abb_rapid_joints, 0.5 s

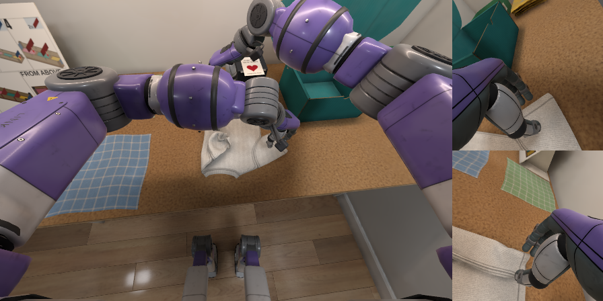R joints 107 20 -77 67 95 -60 -35, 610 14 88, 0 0 -100, 26 96 0, 32, tips 15 24 124, 21 70 125, 4 70 125, -13 71 121. L joints 103 12 -92 106 49 -60 41, 415 -158 43, -1 0 -100, -49 87 1, 35, tips 15 -22 124, 21 -72 125, 4 -72 126, -12 -73 122. Torso joints 364. Base. Head 0 62. Camera 170 0 443, 47 0 -88, 0 -100 0
T_ROB_R: MoveAbsJ [107.3,20.3,-77.2,66.8,95.4,-60.3,-35.2], vmax, fine, tool0;
T_ROB_R: g_MoveTo 31.5;
T_ROB_R: Set_thumb [15.0,23.7,124.2];
T_ROB_R: Set_index [20.7,70.2,125.1];
T_ROB_R: Set_middle [3.9,70.3,125.1];
T_ROB_R: Set_ring [-12.8,70.7,121.3];
T_ROB_L: MoveAbsJ [103.3,11.9,-91.9,106.3,48.9,-60.0,40.8], vmax, fine, tool0;
T_ROB_L: g_MoveTo 35.1;
T_ROB_L: Set_thumb [14.5,-21.9,124.5];
T_ROB_L: Set_index [20.9,-72.0,125.3];
T_ROB_L: Set_middle [4.0,-72.1,125.6];
T_ROB_L: Set_ring [-12.4,-73.1,121.9];
Set_torso [363.6];
Set_base [0.0,0.0,0.0];
Set_head [0.0,62.1];

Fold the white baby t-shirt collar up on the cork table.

T_ROB_R: g_MoveTo 31.8;
T_ROB_R: Set_thumb [15.2,23.4,124.2];
T_ROB_R: Set_middle [3.9,69.5,125.0];
T_ROB_R: Set_ring [-12.8,70.8,121.2];
T_ROB_L: MoveAbsJ [101.7,10.2,-92.6,104.7,45.6,-60.3,42.8], vmax, fine, tool0;
T_ROB_L: g_MoveTo 35.3;
T_ROB_L: Set_thumb [14.7,-21.7,124.5];
T_ROB_L: Set_index [20.9,-72.4,125.3];
T_ROB_L: Set_middle [4.0,-72.2,125.5];
Set_base [0.0,-0.2,0.0];
